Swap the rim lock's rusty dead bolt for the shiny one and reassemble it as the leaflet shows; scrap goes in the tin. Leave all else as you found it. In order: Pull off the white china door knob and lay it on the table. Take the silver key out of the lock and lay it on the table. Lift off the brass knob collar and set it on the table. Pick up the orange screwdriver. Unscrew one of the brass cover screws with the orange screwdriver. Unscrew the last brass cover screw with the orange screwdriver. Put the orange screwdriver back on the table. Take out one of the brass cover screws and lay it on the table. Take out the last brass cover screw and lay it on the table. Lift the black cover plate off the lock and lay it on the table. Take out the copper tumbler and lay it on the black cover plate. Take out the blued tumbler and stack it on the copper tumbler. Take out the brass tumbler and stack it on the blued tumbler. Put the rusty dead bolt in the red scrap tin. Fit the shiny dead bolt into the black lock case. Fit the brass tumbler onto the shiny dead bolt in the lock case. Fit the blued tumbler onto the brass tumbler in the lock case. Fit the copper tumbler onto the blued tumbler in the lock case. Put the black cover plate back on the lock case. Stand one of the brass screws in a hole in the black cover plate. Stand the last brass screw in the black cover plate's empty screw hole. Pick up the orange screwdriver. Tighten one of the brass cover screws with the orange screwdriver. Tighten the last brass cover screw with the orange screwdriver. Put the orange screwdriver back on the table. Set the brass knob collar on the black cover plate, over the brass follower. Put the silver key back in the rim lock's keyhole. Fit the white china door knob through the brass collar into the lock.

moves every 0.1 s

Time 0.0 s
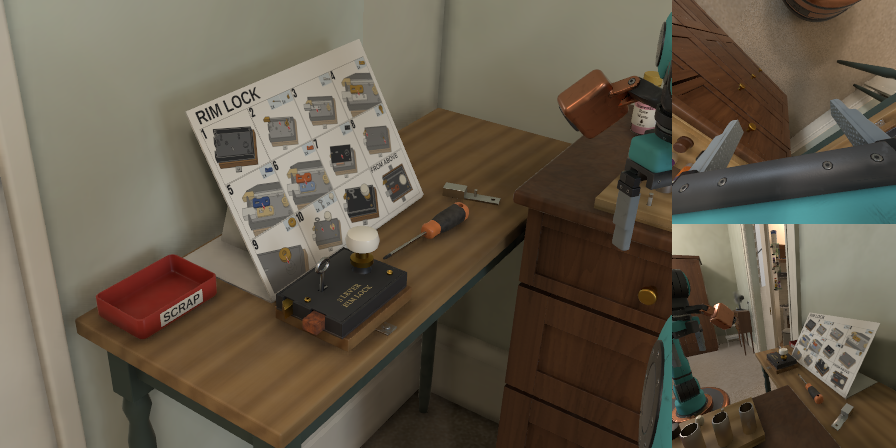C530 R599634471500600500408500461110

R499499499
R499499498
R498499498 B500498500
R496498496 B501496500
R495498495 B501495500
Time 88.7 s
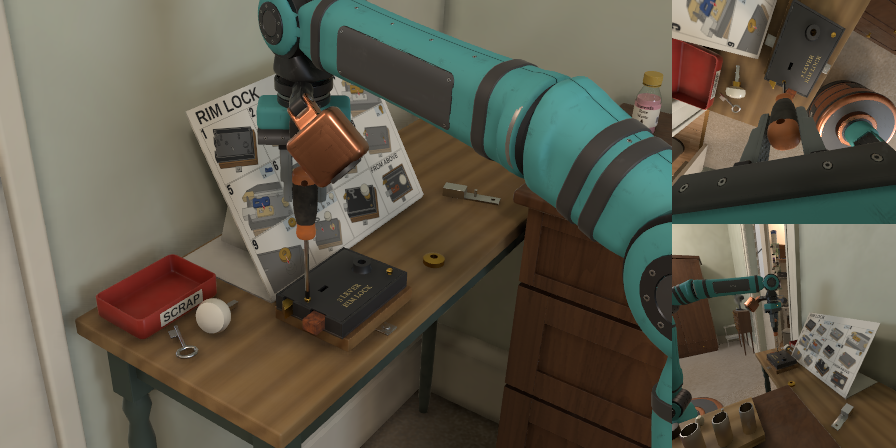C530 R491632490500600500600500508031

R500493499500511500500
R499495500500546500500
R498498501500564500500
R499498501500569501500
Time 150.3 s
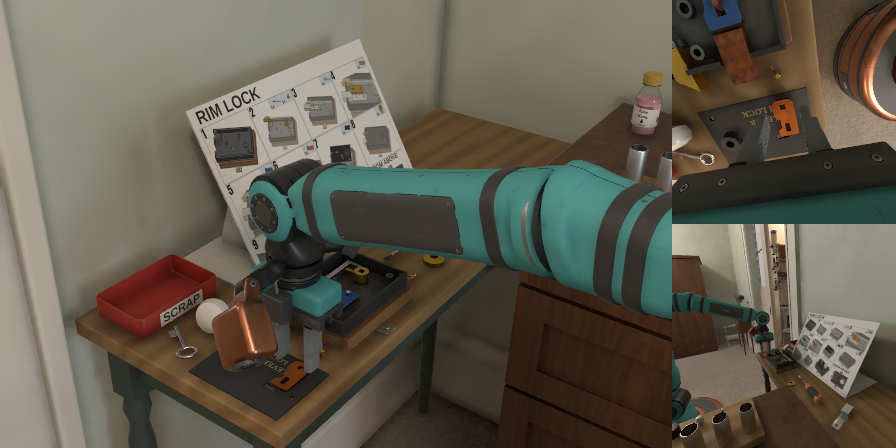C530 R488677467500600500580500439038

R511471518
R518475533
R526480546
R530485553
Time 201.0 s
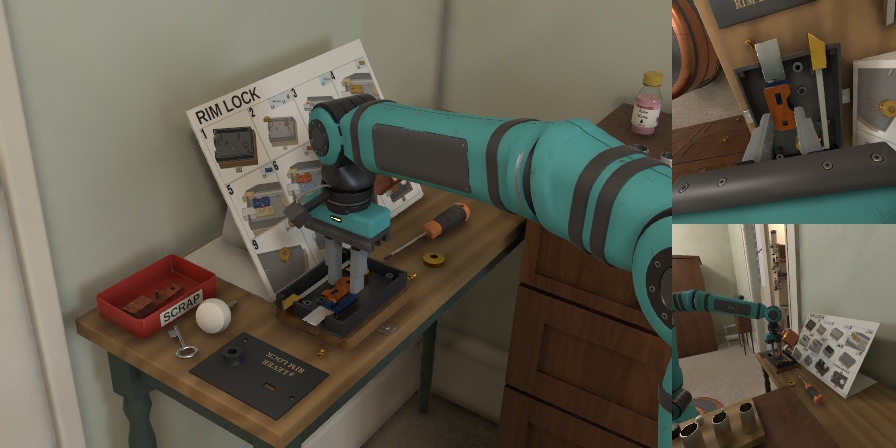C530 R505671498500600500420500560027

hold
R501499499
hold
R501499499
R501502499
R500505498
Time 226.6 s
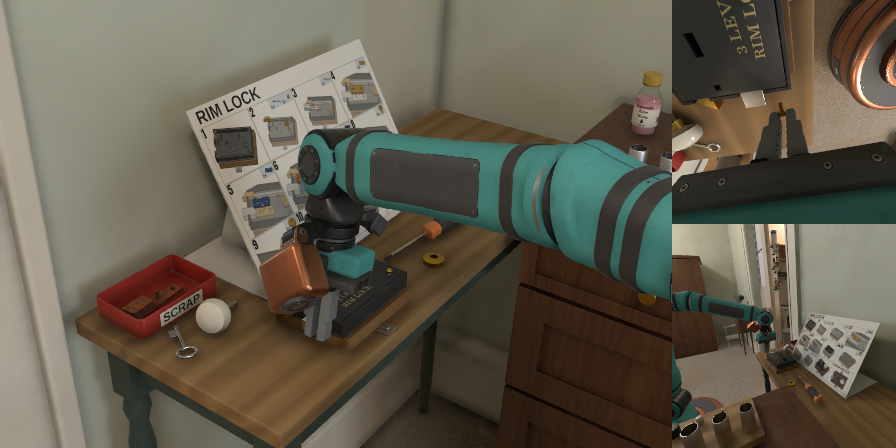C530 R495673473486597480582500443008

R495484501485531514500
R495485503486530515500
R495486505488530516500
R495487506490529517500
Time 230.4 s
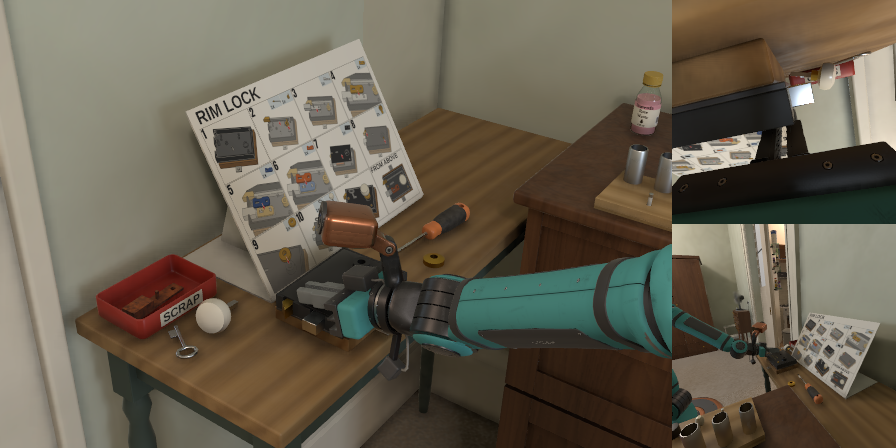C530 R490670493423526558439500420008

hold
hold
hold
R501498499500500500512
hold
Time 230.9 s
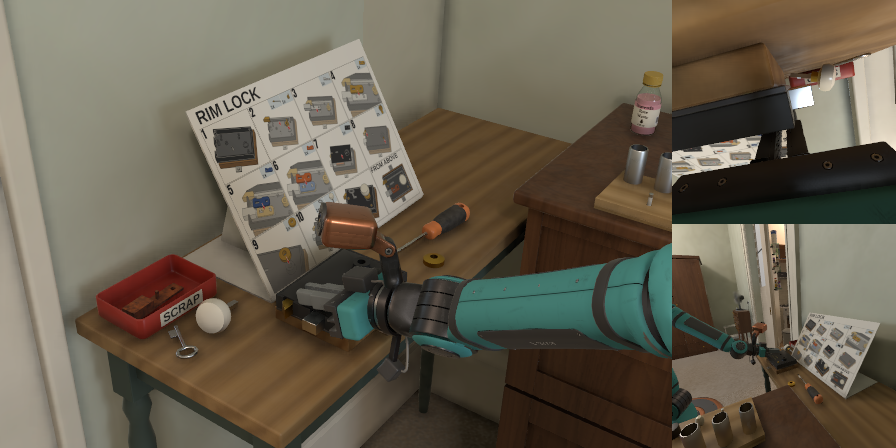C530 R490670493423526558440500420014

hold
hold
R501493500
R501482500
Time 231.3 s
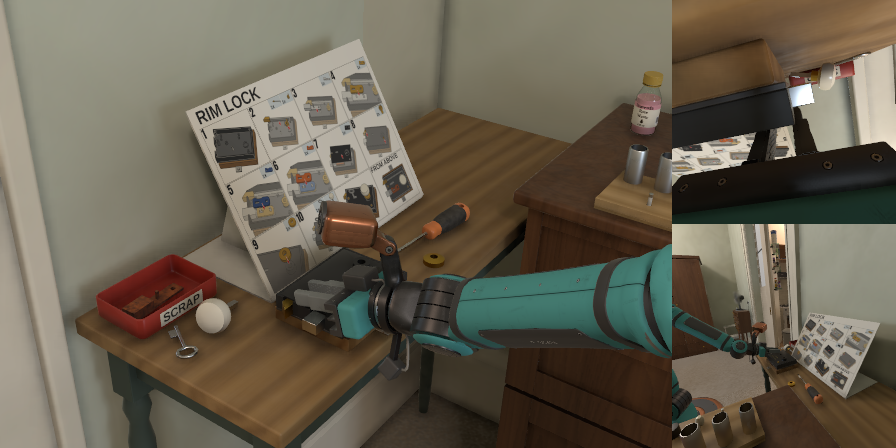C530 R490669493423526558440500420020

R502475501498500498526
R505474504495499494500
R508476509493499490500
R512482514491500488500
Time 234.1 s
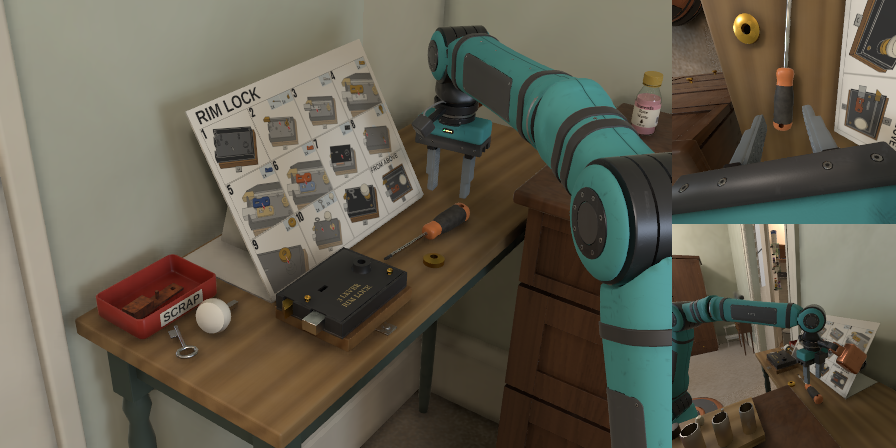C530 R548668563499600500416499554046

R513522517500529499500
R506515508500517499500
hold
hold
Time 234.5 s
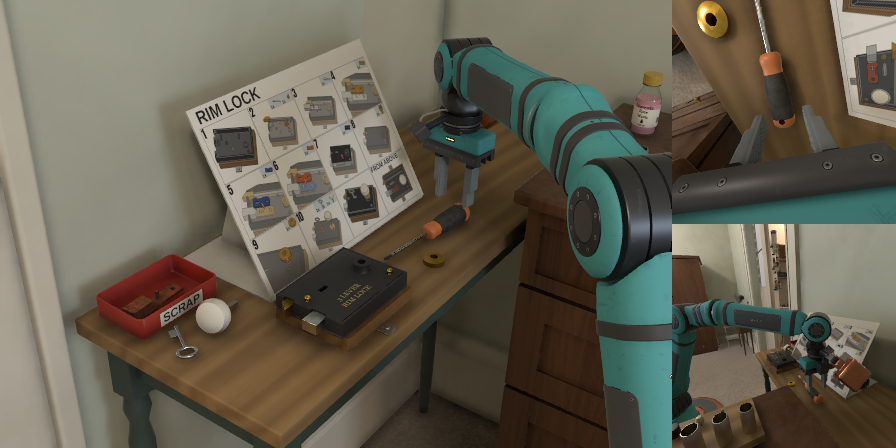C530 R551673567500600499429500570046

hold
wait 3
R498498498
hold
R498498498
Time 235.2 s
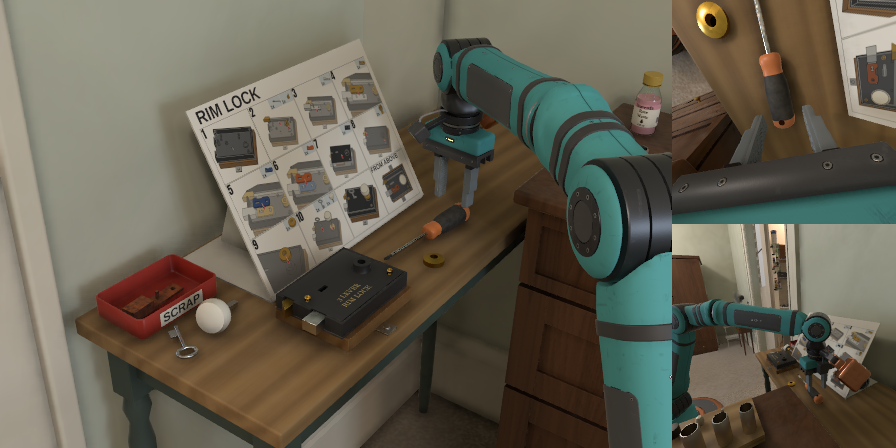C530 R551673567500600500428500570046

hold
hold
R500503497500501500500
R501508495500502500500
R501516496
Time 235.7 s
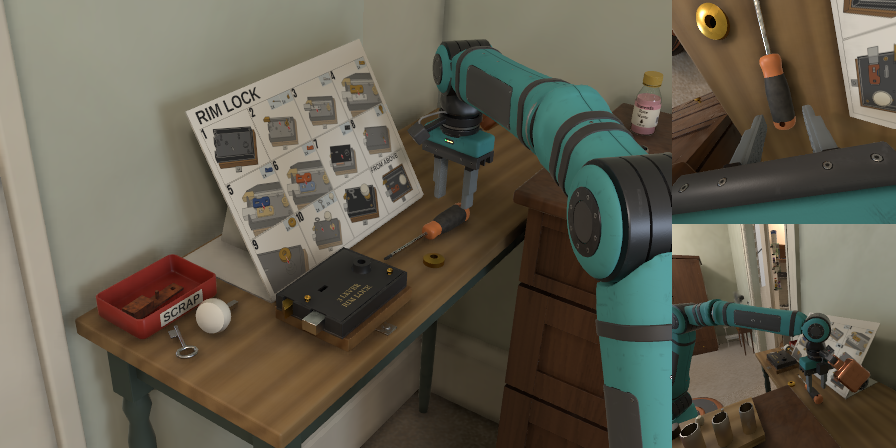C530 R551674566500600500429500570046

R501521497
R500523498500501500500
R500521498
R500514498
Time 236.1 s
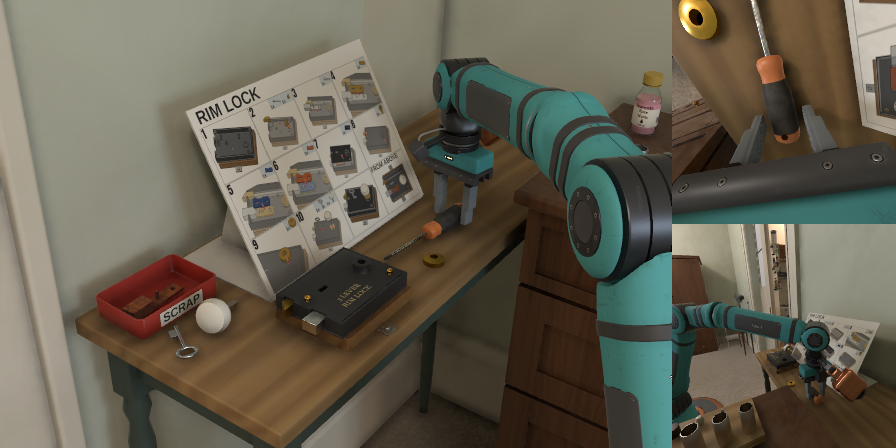C530 R551681566500600499430500571046

hold
hold
R499499499501500500460
R499498499501500500460
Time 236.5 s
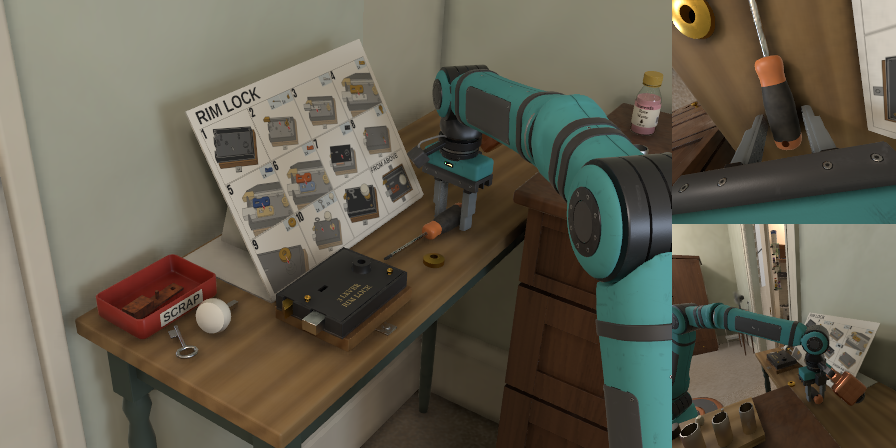C530 R551683565500600500430500572033

R499498499500500500467
R500498499500500500500
R500497499
R500489499
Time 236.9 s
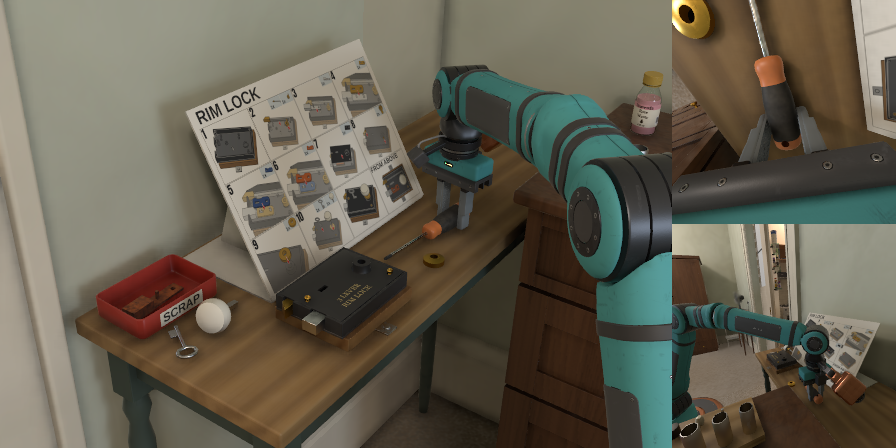C530 R551683566500600500430500571032

R499480498
R499469495503498497500
R499461490506497494500
R498453483511494490500
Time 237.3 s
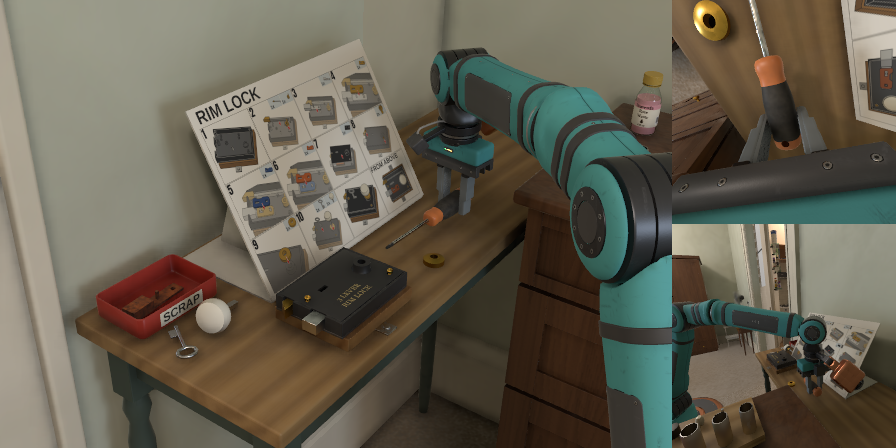C530 R551674564503600504429500570032

R497448477514493487500
R496449472516492485500
R494454468516492486500
R492467469514493488500
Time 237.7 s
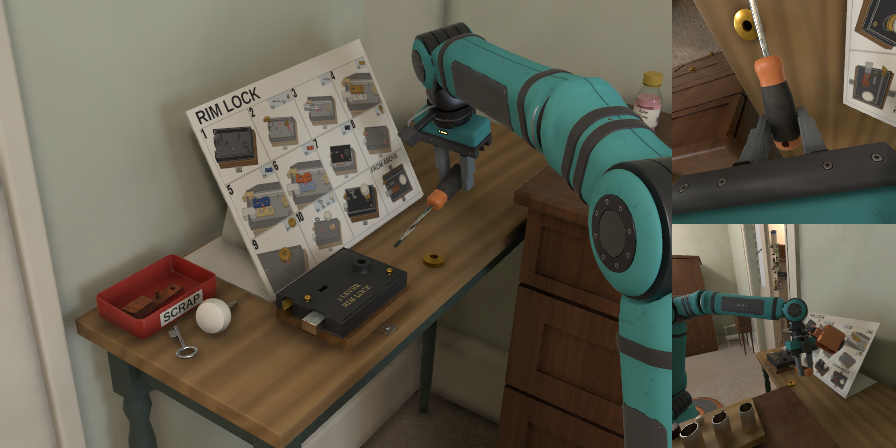C530 R550658555518596522423500563032

R491481471510495492500
R491497478506497495500
R492506484
R495507490
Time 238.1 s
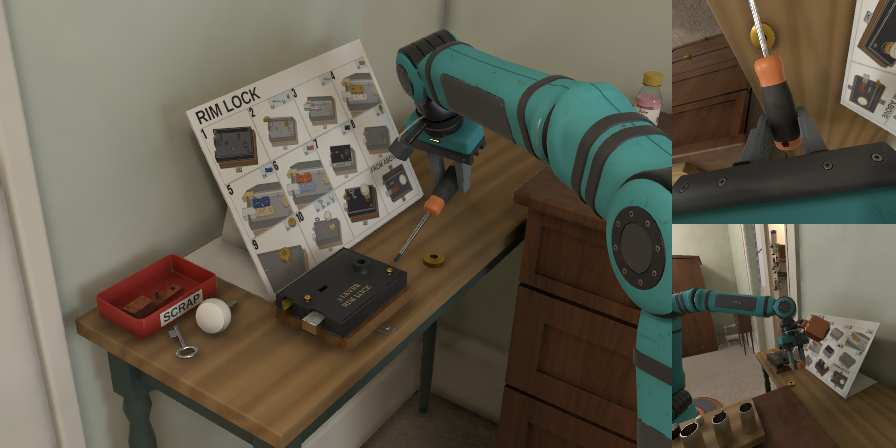C530 R547657548522593530420500561032

hold
hold
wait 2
R499501498
R498502496
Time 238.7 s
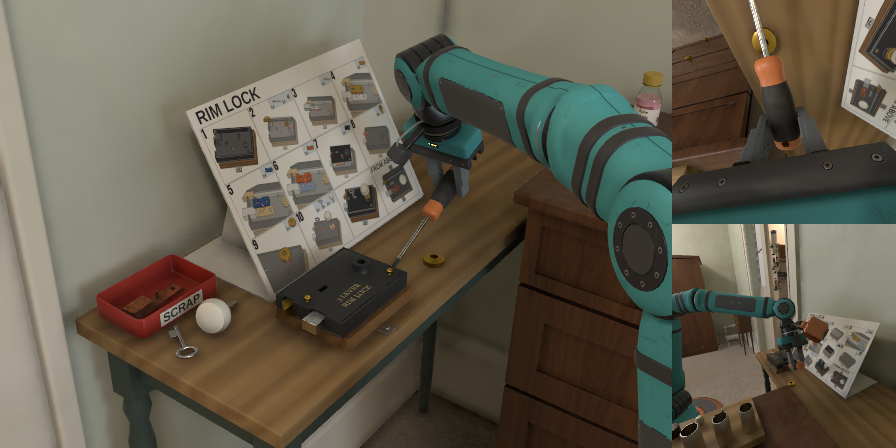C530 R546658548522593530420500561032

R496496493499500501500
R494487491497500502500
R493481489496500503500
R491478488495500504500
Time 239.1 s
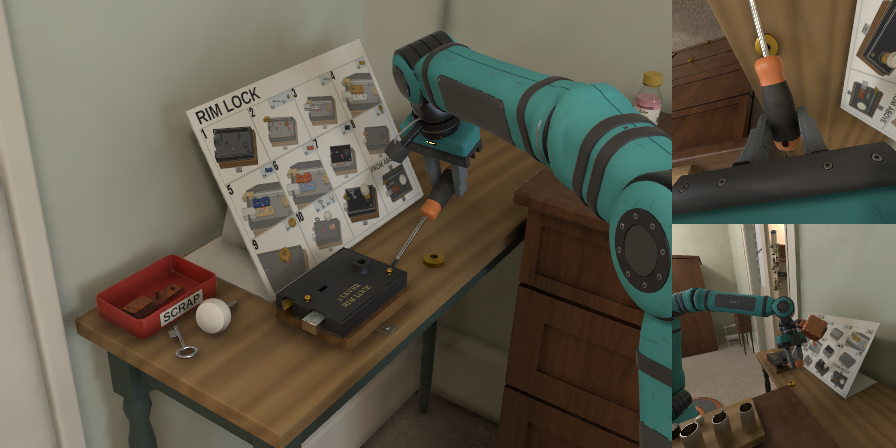C530 R545656546522593528421500561032

R490478486494499505500
R490478485494499505500
R490479485495499504500
R490480485495500504500
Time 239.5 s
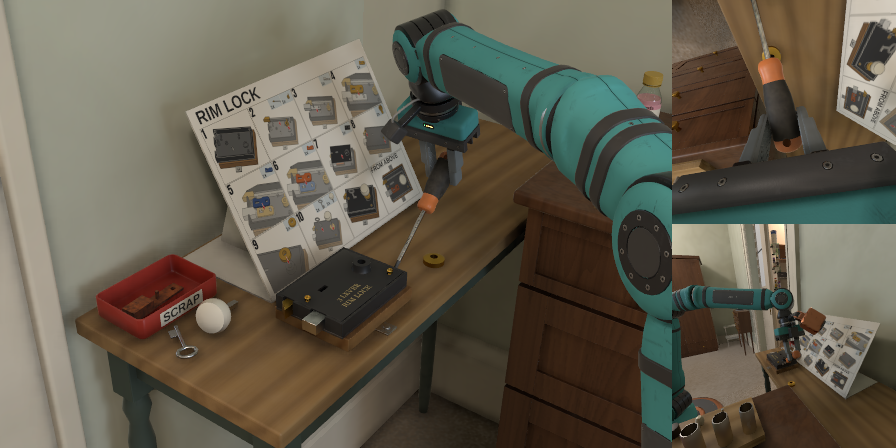C530 R542649542517596523420500560032

R488481484494500504500
R487482483494501505500
R486483482494501505500
R485484481494501506500
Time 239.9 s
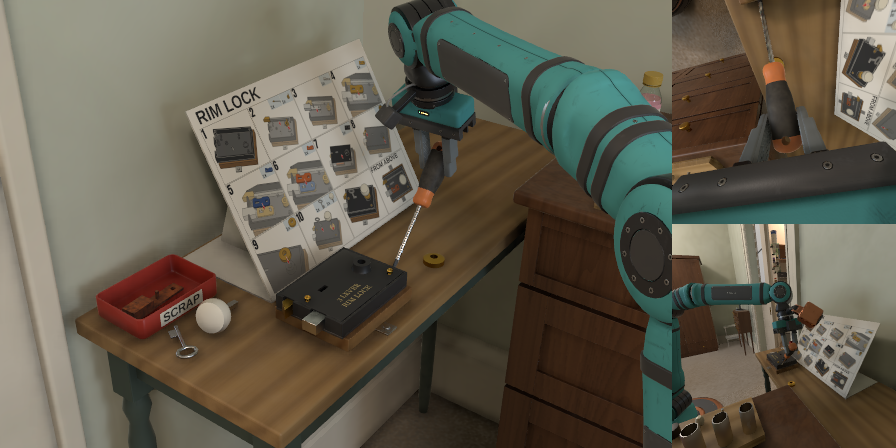C530 R539644537515597519420500560032

R485485480494500506500
R484486480493500506500
R484487480493500506500
R484488480493500505500
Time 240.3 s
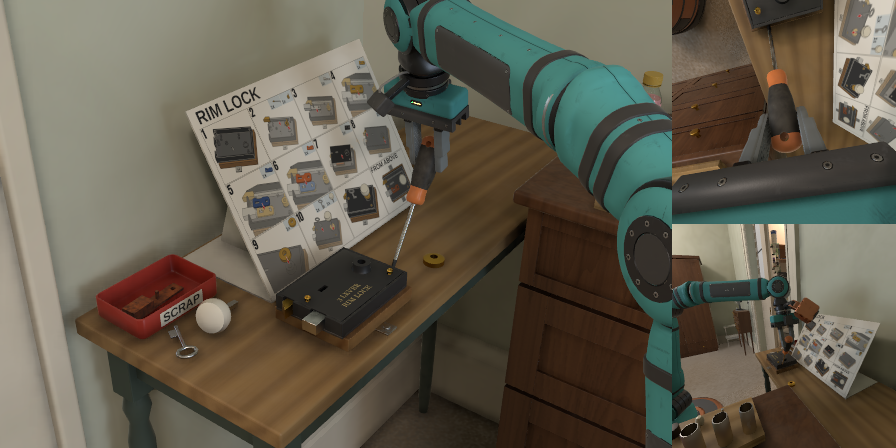C530 R535640532511598515420500560032

R484490479493501505500
R484490478494501505500
R484492478494500506500
R484492478493500506500
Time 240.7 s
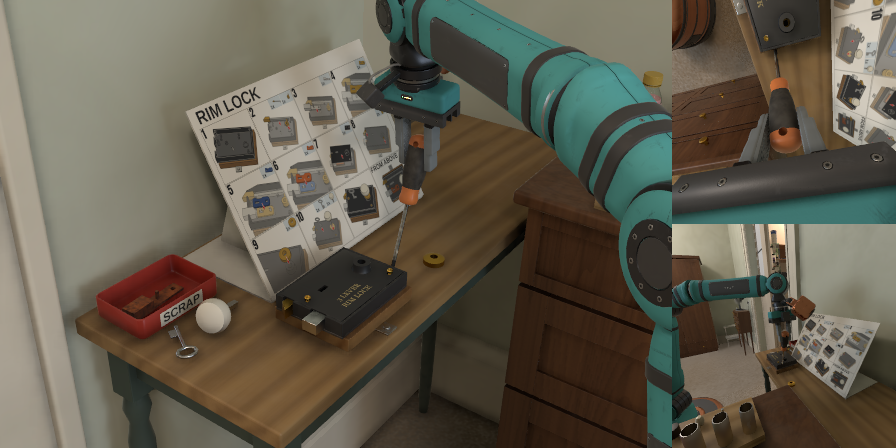C530 R530637526507599510420500560032

R484494478493500506500
R483495478493500506500
R482496476493500505500
R482497476494500505500
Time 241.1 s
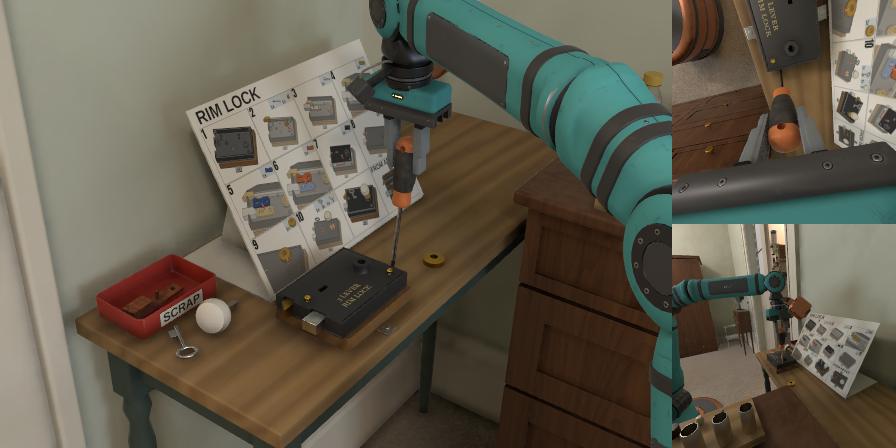C530 R525635519503600504420500560032

R488498484495500504500
R496497494
R501492501
R503487503
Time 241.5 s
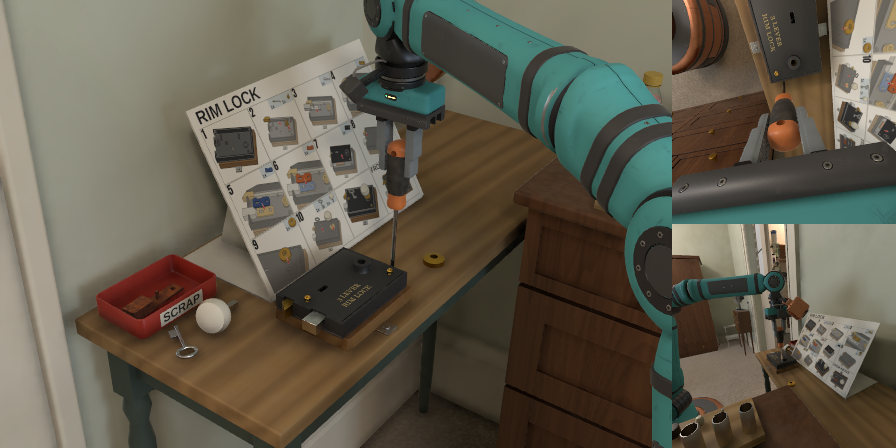C530 R522634516501600501420500560031

R504483503
R504482503
R503486503
hold
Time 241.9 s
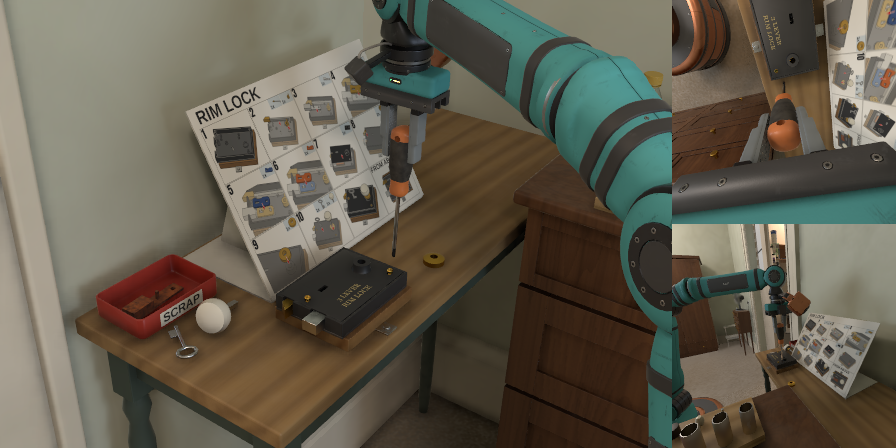C530 R523629517500600500420500560031

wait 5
R501499499
hold
hold
R500497498500484500500
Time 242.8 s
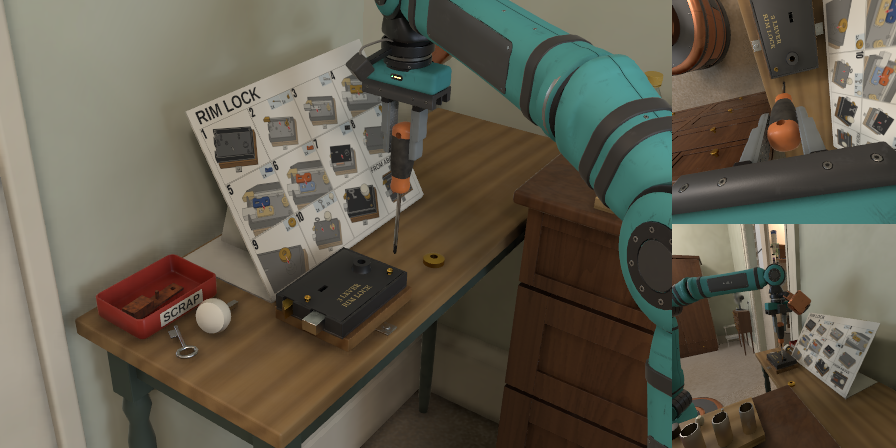C530 R524629518500600500420500560031

R500495496500467500500
R499495494500449500500
R498496493500440501500
R498497493500436501500
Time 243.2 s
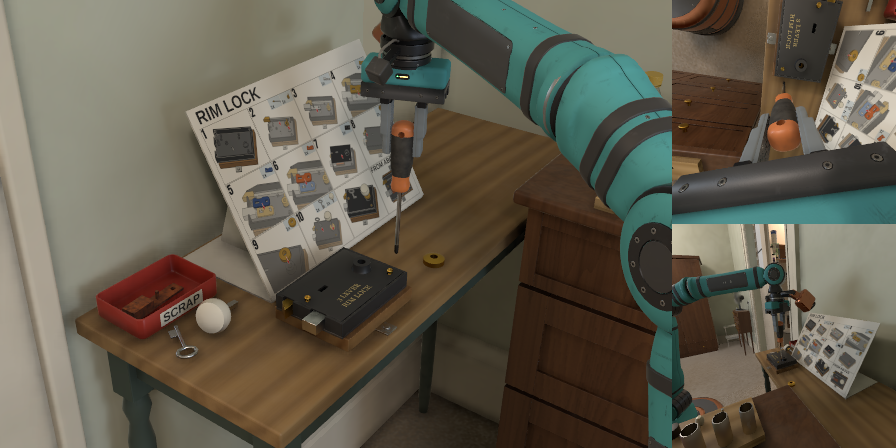C530 R523628516500600500402500518031

R498497494500434501500
R498498494501433501500
R498498494500433501500
R498498493500433501500
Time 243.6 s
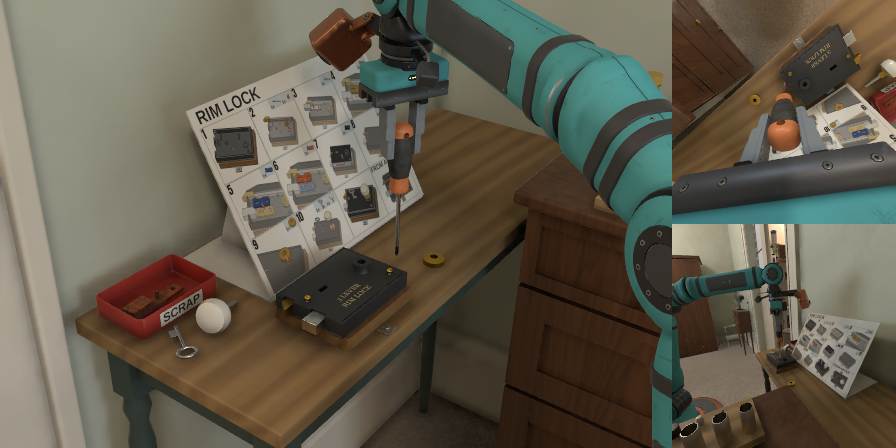C530 R523627515500600500416500445031

R498498493500433500500
R498498493500432500500
R499498493500432500500
R499498494500432500500
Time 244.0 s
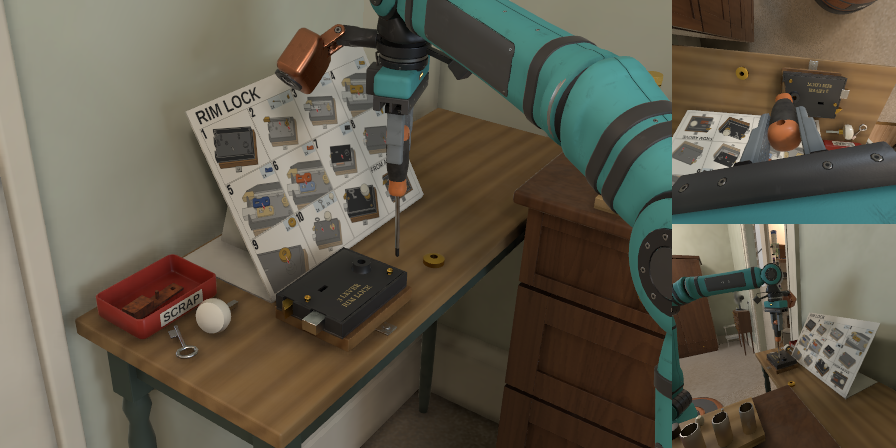C530 R522627513500600500478500403031

R499498494500433500500
R498499494500433500500
R498499493500433500500
R499500493500432500500
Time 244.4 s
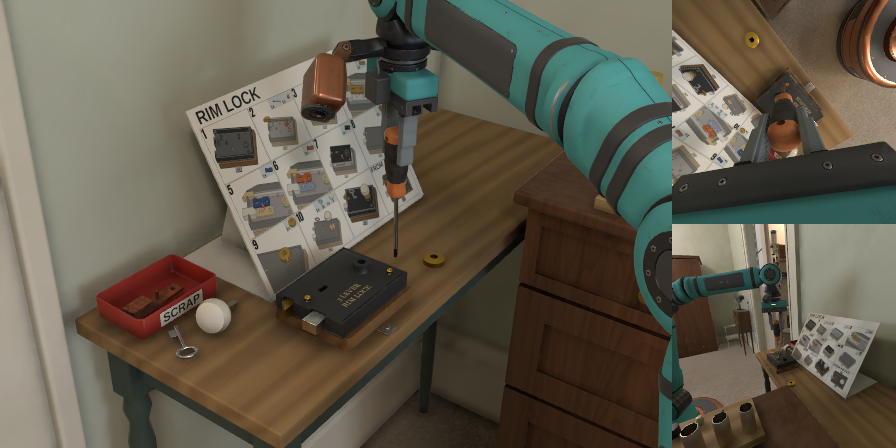C530 R521627511500600501551501414031

R499500493500432500500
R499500493500433500500
R498501493500436499500
R499502494500446499500
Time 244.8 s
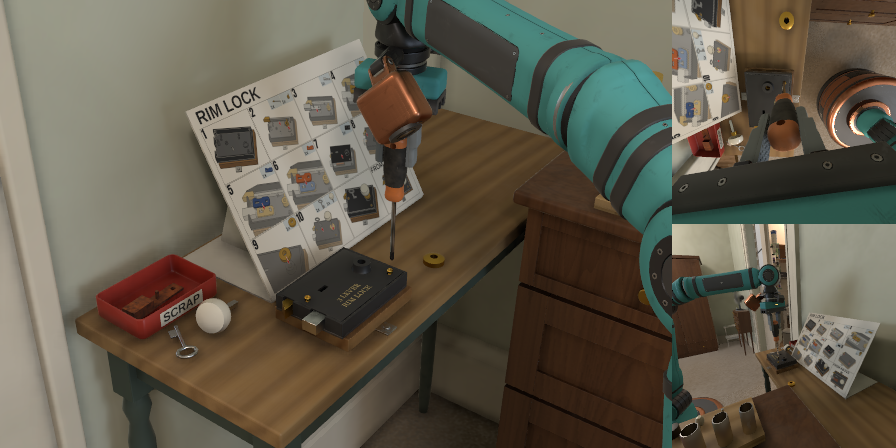C530 R521628509499600500596501473031

R499504495500459499500
R500503497500475500500
hold
hold
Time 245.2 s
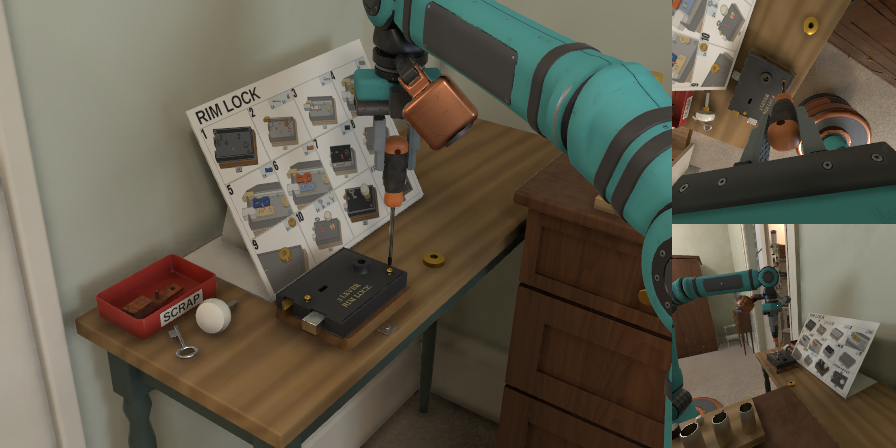C530 R520629508500600500600500509031

hold
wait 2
R500501498
R500503498
R500504498
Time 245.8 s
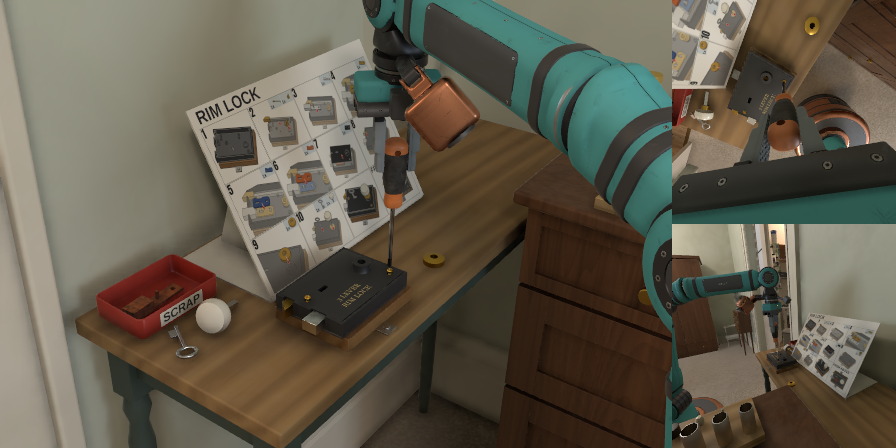C530 R520630508500600500599500510031

R501504499500503500500
R500503500500522500500
R499501500500543500500
R497500501500560500500
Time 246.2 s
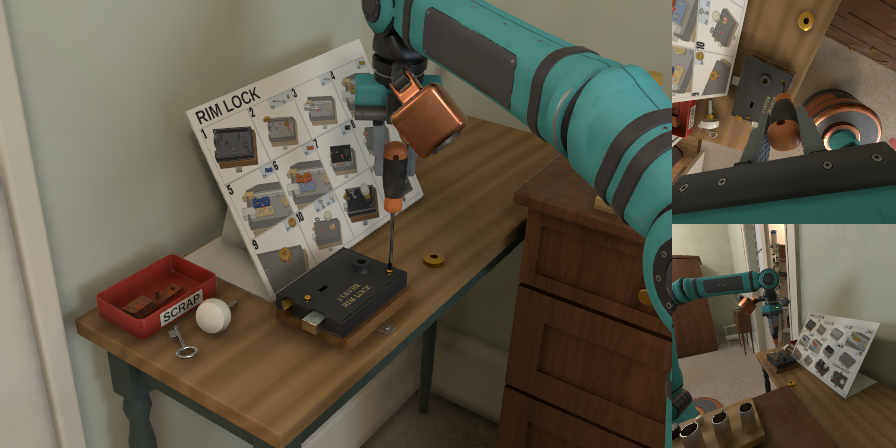C530 R520631508500600500600500490031

R497500501500567500500
R498500502500570500500
R499500502501571500500
R500500502501571500500
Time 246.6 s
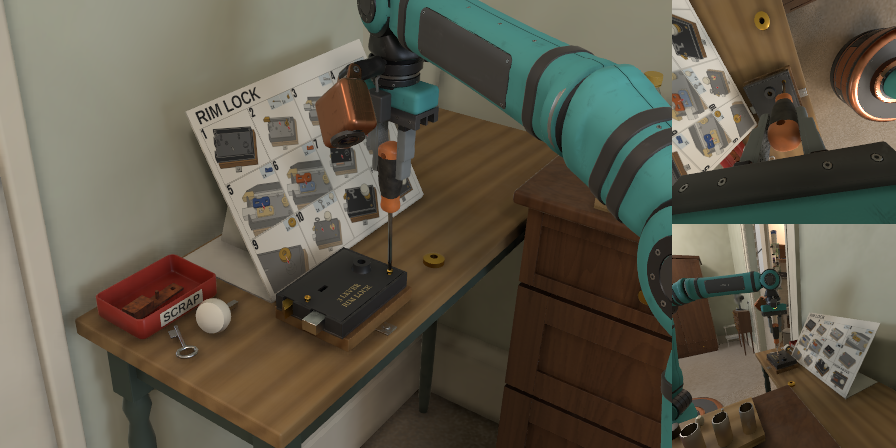C530 R519631509500600499565499424031

R500500502501571500500
R501500502500571500500
R502500502500573500500
R502500502500574500500
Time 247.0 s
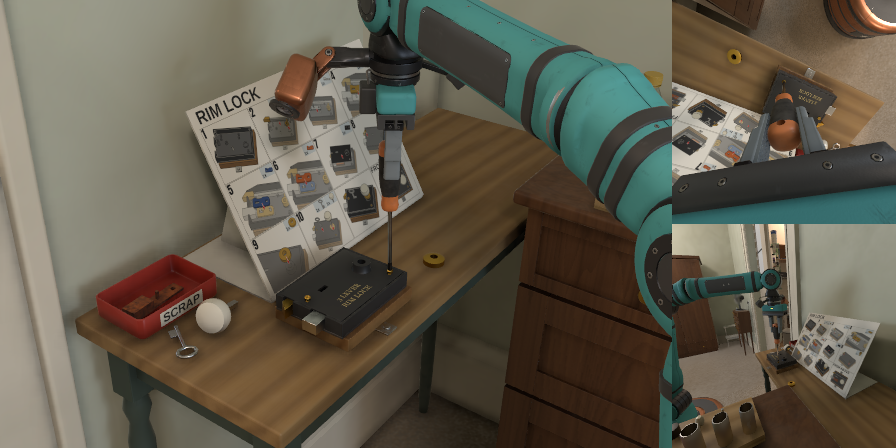C530 R519632509500600499500499400031

R503500501500574500500
R503500501500574499500
R503500500500574499500
R503500499500575499500
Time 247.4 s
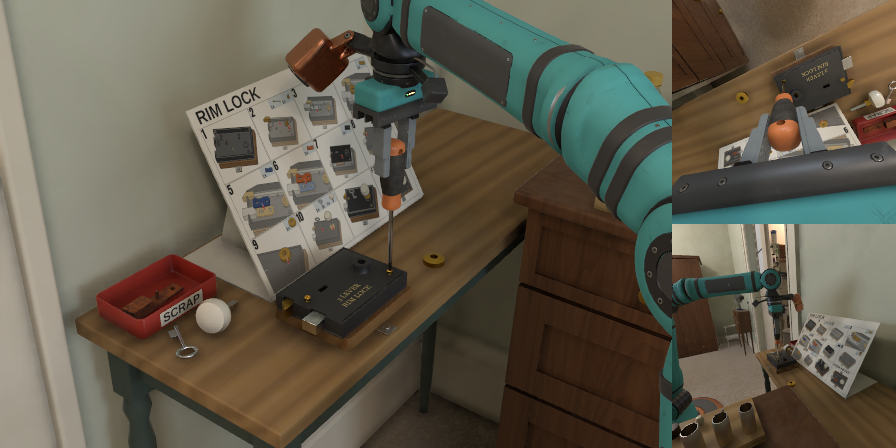C530 R520632510499600500419499442031

R504500499500575500500
R504500498500574500500
R503500498500572500500
R502500497499571500500
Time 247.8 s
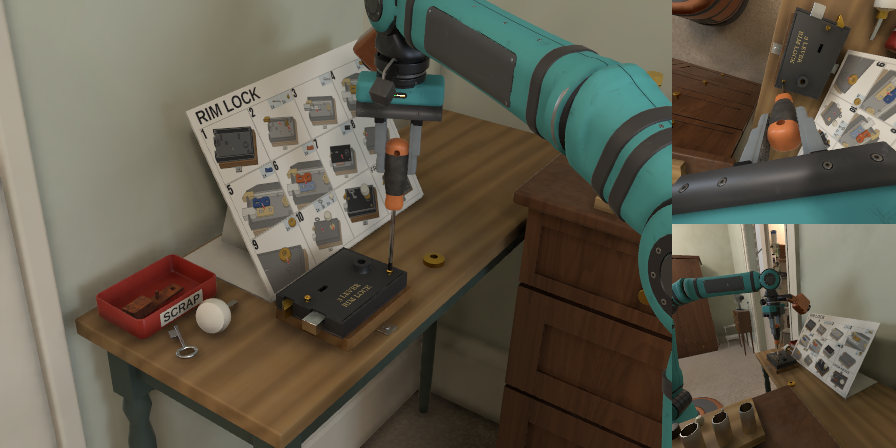C530 R521632510499600500402499521031

R502500497499571500500
R502500496499571500500
R501500496500571500500
R500500496500571500500
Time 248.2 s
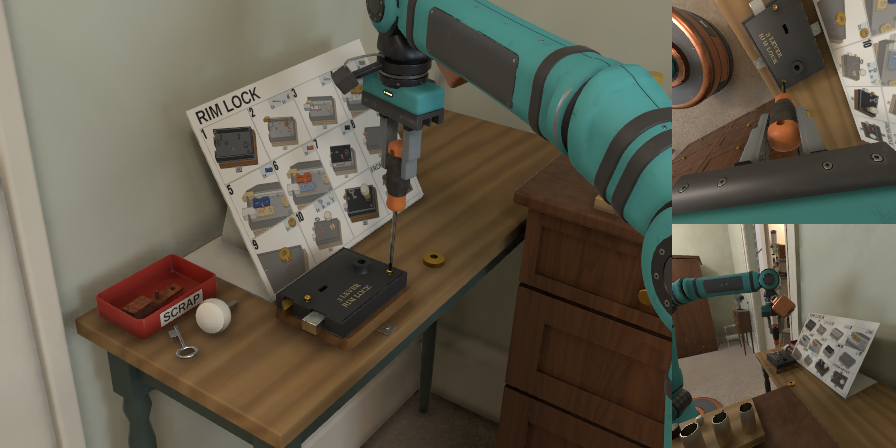C530 R522632510500600500439500580031

R499500496500571500500
R499500496500564500500
R499500497500544501500
R500500498500523501500
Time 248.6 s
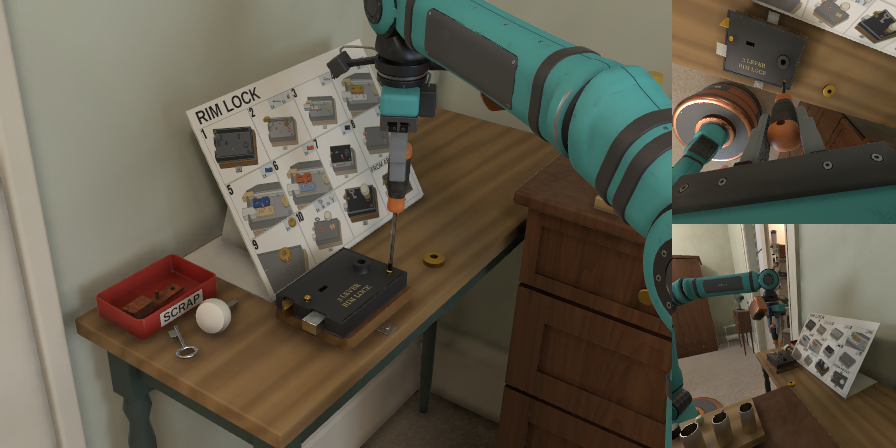C530 R522632509501600500517500599031

hold
hold
hold
R500497498500523501500
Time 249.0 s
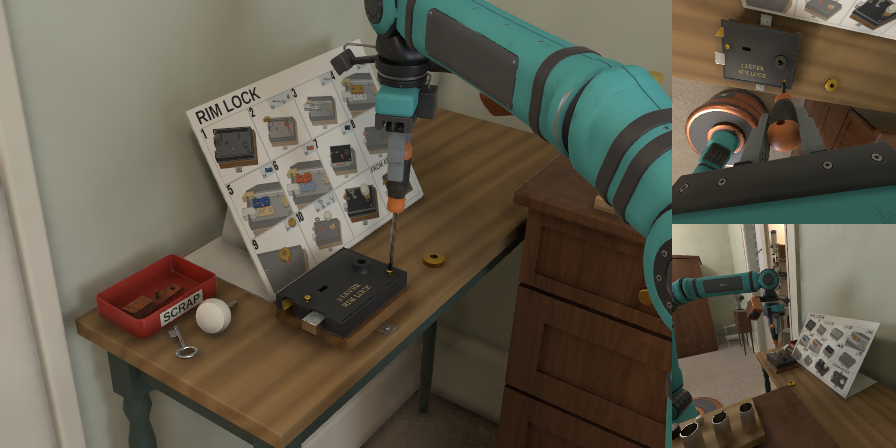C530 R522632509500600500524500597031

R499494497500542501500
R500493498500526501500
R501493499500488501500
R502496501500453500500
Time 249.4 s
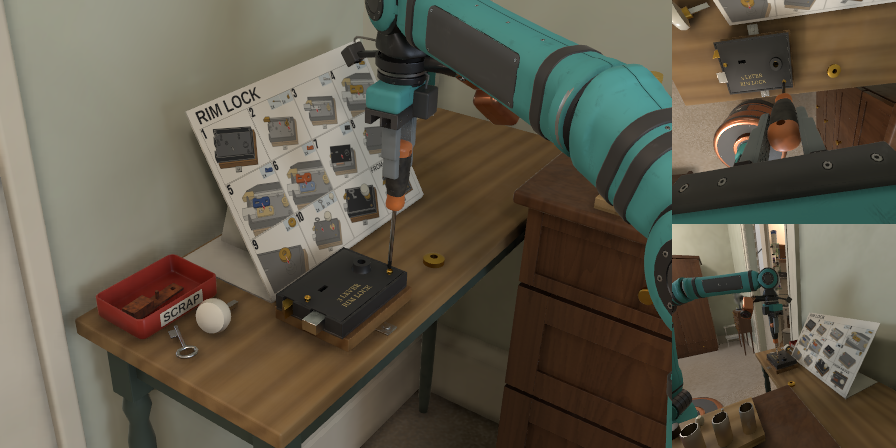C530 R522630508500600500547500588031

R502498502500436500500
R501499502501431500500
R501498502501430500500
R500498502501429500500
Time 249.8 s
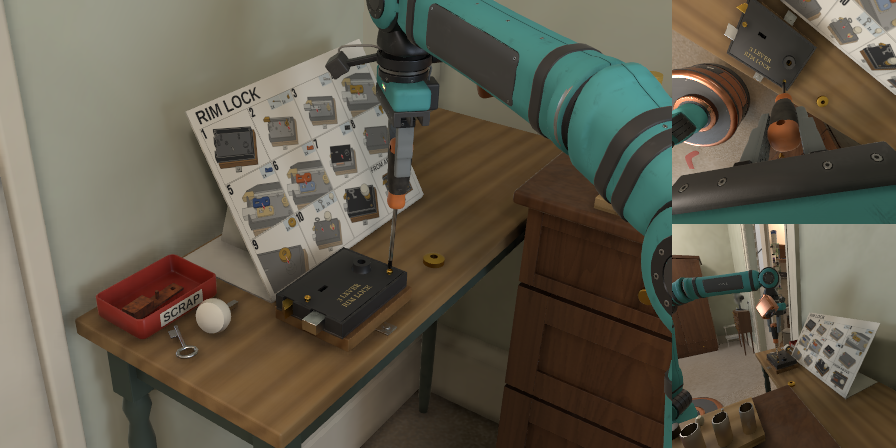C530 R522630509500600499484501599031

R499498502501428500500
R499499502500428501500
R498499502500428501500
R498499501500428501500
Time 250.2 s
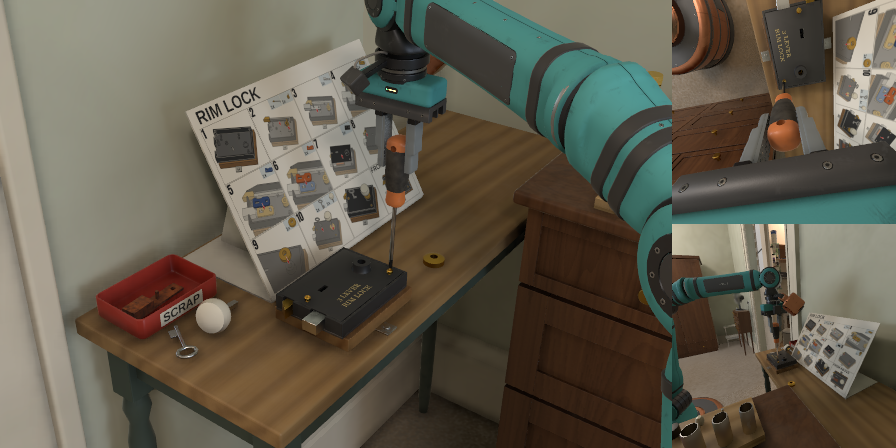C530 R521630510500600500412500548031

R497499501501428501500
R497499500501428501500
R497499499500428500500
R498499498500428500500
